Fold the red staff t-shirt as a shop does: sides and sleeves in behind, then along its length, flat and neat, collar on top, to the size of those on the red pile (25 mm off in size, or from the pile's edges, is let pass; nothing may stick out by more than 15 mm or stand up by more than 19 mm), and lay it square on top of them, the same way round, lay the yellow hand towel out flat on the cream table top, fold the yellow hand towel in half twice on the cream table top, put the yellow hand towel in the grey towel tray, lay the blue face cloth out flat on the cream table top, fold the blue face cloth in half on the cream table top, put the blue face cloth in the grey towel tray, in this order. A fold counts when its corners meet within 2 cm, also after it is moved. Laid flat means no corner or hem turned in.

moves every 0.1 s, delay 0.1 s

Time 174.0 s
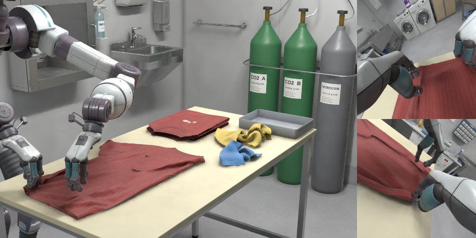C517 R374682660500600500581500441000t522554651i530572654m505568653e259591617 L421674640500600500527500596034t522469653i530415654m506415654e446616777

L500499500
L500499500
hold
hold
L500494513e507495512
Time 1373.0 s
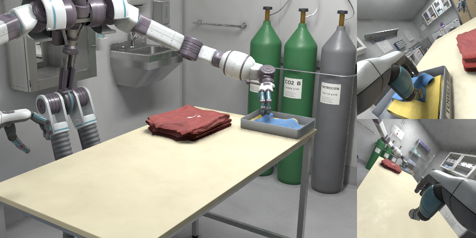C517 R381645661544587523576450541060t521518653i530598655m506598655e285581724 L607671844496588452506548587050t521477653i530407654m506407654e518610938

L501496501
L502496502
L502495502
L503496502
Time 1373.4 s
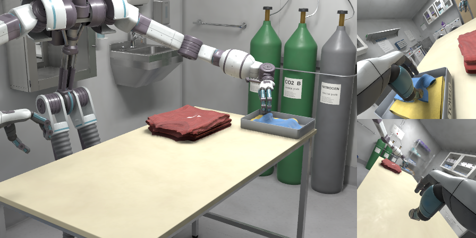C517 R381645661544587523576450541060t521518653i530598655m506598655e285581724 L608669845497588452506548587050t521477653i530407654m506407654e518609939

L504497503
L504498503
L504498503
L505499503
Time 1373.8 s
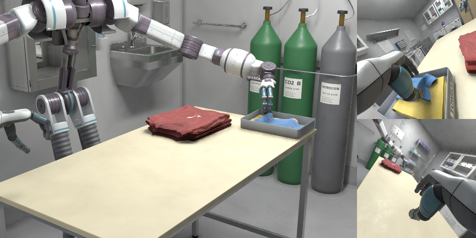C517 R381645661544587523576450541060t521518653i530598655m506598655e285581724 L610667846497588452506548587050t521477653i530407654m506407654e518608939

L505499503
L504500503
L505501503
L505501503
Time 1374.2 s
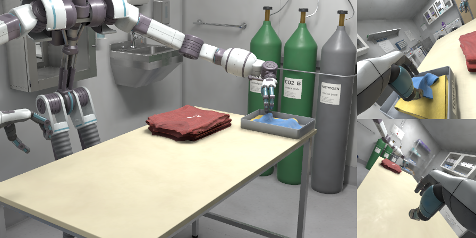C517 R381645661544587523576450541060t521518653i530598655m506598655e285581724 L612667848497588452506548587050t521477653i530407654m506407654e519608936

L505501503
L505500503
L505501502
L505503502
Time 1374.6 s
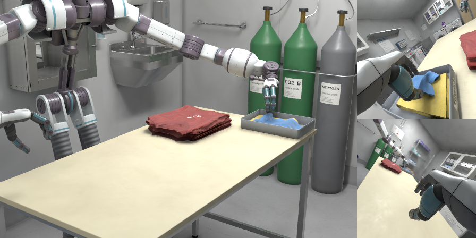C517 R381645661544587523576450541060t521518653i530598655m506598655e285581724 L614667849497588452506548587050t521477653i530407654m506407654e520608935

L504504502
L504503502
L505503502
L504504501
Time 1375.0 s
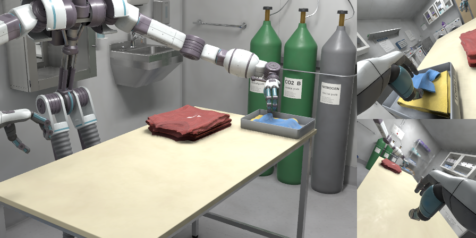C517 R381645661544587523576450541060t521518653i530598655m506598655e285581724 L616669850497588452506548587050t521477653i530407654m506407654e521608931

L503505501
L502505500
L502504501
hold
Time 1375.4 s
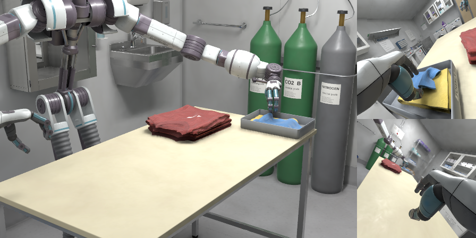C517 R381645661544587523576450541060t521518653i530598655m506598655e285581724 L617671850497587452506548587050t521477653i530407654m506407654e522608928

L500501501
hold
hold
hold
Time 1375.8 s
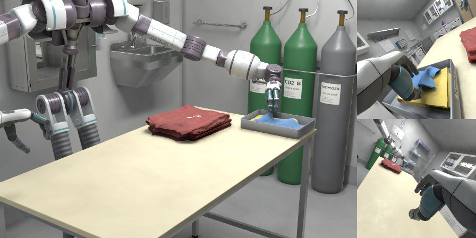C517 R381645661544587523576450541060t521518653i530598655m506598655e285581724 L617671850497588452506548587050t521477653i530407654m506407654e522608927

L500503500
L499505500
L498505500
L498504499
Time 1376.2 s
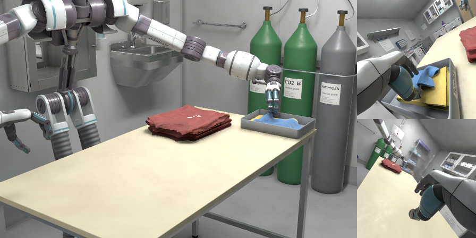C517 R381645661544587523576450541060t521518653i530598655m506598655e285581724 L617673850497588452506548587050t521477653i530407654m506407654e522608927

L497504498
L497503496
L497502496
L496501495
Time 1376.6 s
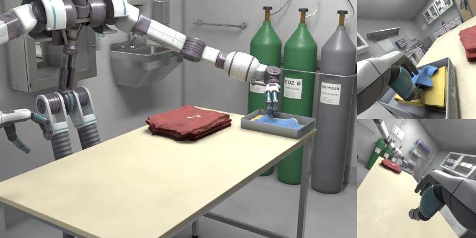C517 R381645661544587523576450541060t521518653i530598655m506598655e285581724 L616674849497588452506548587050t521477653i530407654m506407654e521609927

L496501496
L497500496
L497499495e499499506
L497499495e499499506
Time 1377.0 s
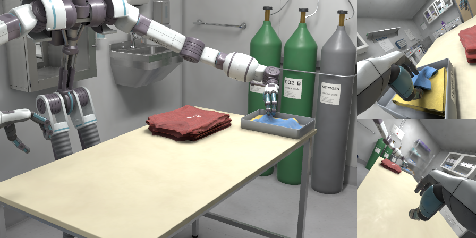C517 R381645661544587523576450541060t521518653i530598655m506598655e285581724 L614674847497588452506548587050t521477653i530407654m506407654e520610928

L497499495e499500504
L497498495e499501502
L497499495e498500502
L497499495
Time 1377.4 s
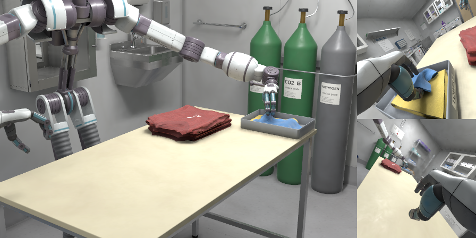C517 R381645661544587523576450541060t521518653i530598655m506598655e285581724 L613674845497588452506548588050t521477653i530407654m506407654e520610930

L497499495
L497499496
L497499496
L497499495
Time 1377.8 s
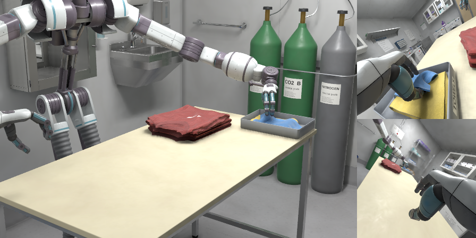C517 R381645661544587523576450541060t521518653i530598655m506598655e285581724 L612673843497588452506548587050t521477653i530407654m506407654e520610931

hold
hold
hold
L500500500
L498499500499499500500
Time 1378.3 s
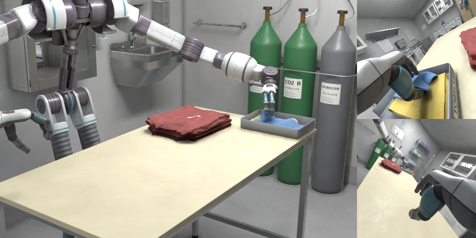C517 R381645661544587523576450541060t521518653i530598655m506598655e285581724 L611673842497588452506548587050t521477653i530407654m506407654e520610932

L497498499
L496498498
L496498497
L496500496
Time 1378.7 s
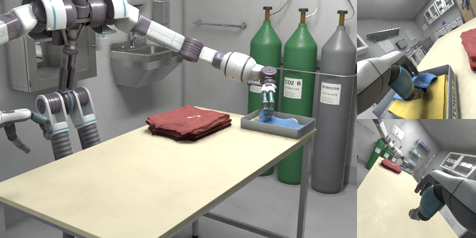C517 R381645661544587523576450541060t521518653i530598655m506598655e285581724 L609672841497587451505549587050t521477653i530407654m506407654e519611934

L497500495
L497501495
L497501495
L497500496
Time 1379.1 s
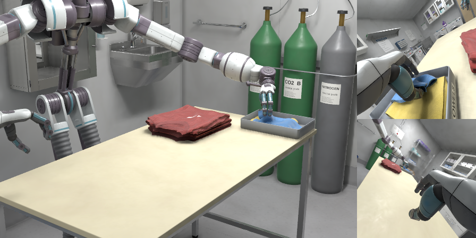C517 R381645661544587523576450541060t521518653i530598655m506598655e285581724 L608673840497587451505549587050t521477653i530407654m506407654e518611935

L498500498
L499500499
hold
hold
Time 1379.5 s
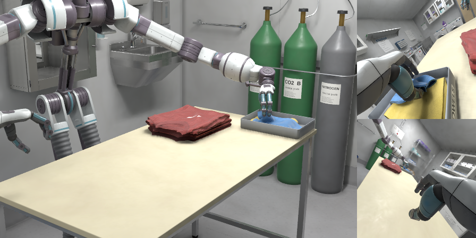C517 R381645661544587523576450541060t521518653i530598655m506598655e285581724 L608673839497587451505549587050t521477653i530407654m506407654e518612935

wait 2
L500501501500501499500
L500502501
L500503500
hold
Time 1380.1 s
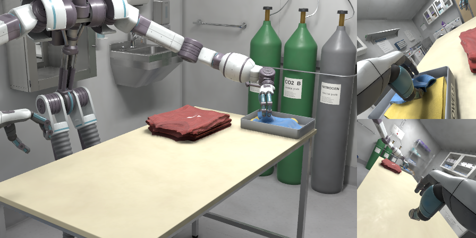C517 R381645661544587523576450541060t521518653i530598655m506598655e285581724 L608673839498587451506549587050t521477653i530407654m506407654e518612935

L500502500
L500502500
L499503500
L500503500
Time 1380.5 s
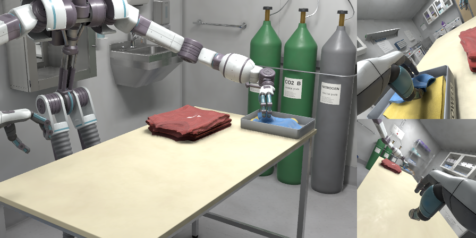C517 R381645661544587523576450541060t521518653i530598655m506598655e285581724 L608674839497587451506549587050t521477653i530407654m506407654e518612934

L500502500
L500502500
L500502500
L500503500
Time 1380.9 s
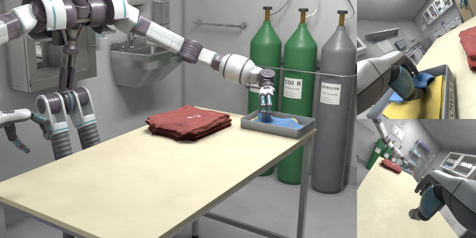C517 R381645661544587523576450541060t521518653i530598655m506598655e285581724 L607675839497587451506549587050t521477653i530407654m506407654e518613933

hold
L500502500
hold
hold
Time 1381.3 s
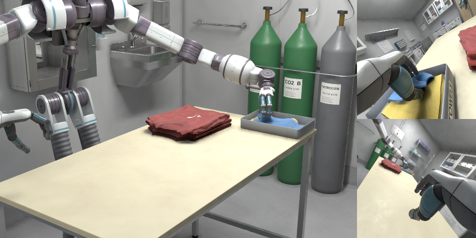C517 R381645661544587523576450541060t521518653i530598655m506598655e285581724 L608676839498587451506549587050t521477653i530407654m506407654e518613933

Lt500500501
hold
L500500500
L500497501501500501500t500501500
L501495502
L501494502
L500495502499500500500
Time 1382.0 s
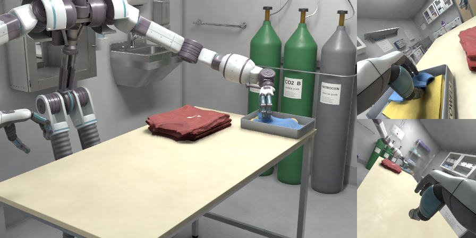C517 R381645661544587523576450541060t521518653i530598655m506598655e285581724 L608675839497588452506548588050t521477654i530407654m506407654e518612934

L499494501
L499494501498500500500
L499495500
L498496500499500501500
